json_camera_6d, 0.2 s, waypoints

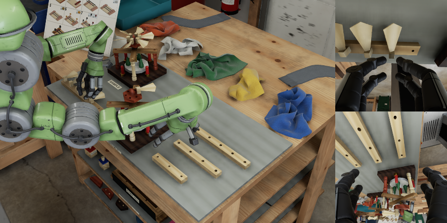R 19 65 1265, -21 39 90, -88 32 -35, 124, tips 19 -70 147, 18 70 147, -18 70 146, -18 -70 146. L -318 -70 1567, -27 88 38, 68 46 -58, 18, tips 18 17 147, 18 -17 146, -18 -17 146, -18 17 146. Base. Camera 1885, -2 -77 -64
{"right": {"position": [0.019, 0.065, 1.265], "rotation": [0.417, 0.866, -0.275, -0.883, 0.316, -0.346], "gripper": 0.124, "thumb": [0.019, -0.070, 0.147], "index": [0.018, 0.070, 0.147], "middle": [-0.018, 0.070, 0.146], "ring": [-0.018, -0.070, 0.146]}, "left": {"position": [-0.318, -0.070, 1.567], "rotation": [0.686, -0.103, 0.720, 0.676, 0.457, -0.579], "gripper": 0.018, "thumb": [0.018, 0.017, 0.147], "index": [0.018, -0.017, 0.146], "middle": [-0.018, -0.017, 0.146], "ring": [-0.018, 0.017, 0.146]}, "base": [0.000, 0.000, 0.000]}

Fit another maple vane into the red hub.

{"right": {"position": [0.019, 0.065, 1.265], "rotation": [0.417, 0.866, -0.275, -0.883, 0.316, -0.346], "gripper": 0.125, "thumb": [0.019, -0.071, 0.147], "index": [0.018, 0.070, 0.146], "middle": [-0.018, 0.070, 0.146], "ring": [-0.018, -0.070, 0.146]}, "left": {"position": [-0.318, -0.059, 1.575], "rotation": [0.690, -0.108, 0.715, 0.673, 0.460, -0.579], "gripper": 0.018, "thumb": [0.018, 0.017, 0.146], "index": [0.018, -0.018, 0.147], "middle": [-0.018, -0.017, 0.146], "ring": [-0.018, 0.017, 0.147]}, "base": [0.000, 0.000, 0.000]}
